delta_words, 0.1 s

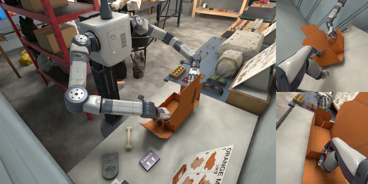R 94 732 597, -4 99 16, 89 -3 45, 0, tips 16 36 106, 19 52 106, 7 45 62, -11 42 55, -22 42 51. L 333 702 869, -19 82 -55, 27 58 77, 69, tips 15 -9 125, 22 -97 127, 6 -88 125, -10 -41 65, -21 -39 58. Base. Camera 1555, -3 65 76, 100 5 0

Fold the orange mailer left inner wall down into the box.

R left 2 down 18 near 1 tipaway 1 tipleft 2t502510495i501493497r500501502l501499500 L left 22 up 12 near 35 tipaway 1 cw 8 close 5t500497500i501499499m500502500r500500497l500500498
